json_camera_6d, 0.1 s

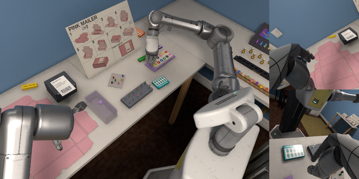R 99 -151 1247, -5 66 75, -11 74 -66, 4, tips 16 36 134, 17 65 135, 7 48 77, -11 43 71. L -270 136 689, -7 62 78, 82 48 -31, 104, tips 9 10 133, 25 -112 135, 6 -113 135, -11 -113 131. Camera 977, 7 -62 -78
{"right": {"position": [0.099, -0.151, 1.247], "rotation": [0.993, 0.109, -0.035, -0.105, 0.744, -0.660], "gripper": 0.004, "thumb": [0.016, 0.036, 0.134], "index": [0.017, 0.065, 0.135], "middle": [0.007, 0.048, 0.077], "ring": [-0.011, 0.043, 0.071]}, "left": {"position": [-0.270, 0.136, 0.689], "rotation": [0.561, -0.625, 0.542, 0.825, 0.476, -0.305], "gripper": 0.104, "thumb": [0.009, 0.010, 0.133], "index": [0.025, -0.112, 0.135], "middle": [0.006, -0.113, 0.135], "ring": [-0.011, -0.113, 0.131]}}

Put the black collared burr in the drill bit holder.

{"right": {"position": [0.076, -0.110, 1.223], "rotation": [0.971, 0.217, -0.098, -0.226, 0.716, -0.661], "gripper": 0.004, "thumb": [0.016, 0.036, 0.134], "index": [0.017, 0.065, 0.135], "middle": [0.007, 0.048, 0.078], "ring": [-0.011, 0.044, 0.071]}, "left": {"position": [-0.270, 0.136, 0.689], "rotation": [0.561, -0.626, 0.542, 0.825, 0.477, -0.304], "gripper": 0.104, "thumb": [0.009, 0.010, 0.133], "index": [0.025, -0.112, 0.135], "middle": [0.006, -0.113, 0.135], "ring": [-0.011, -0.113, 0.131]}}
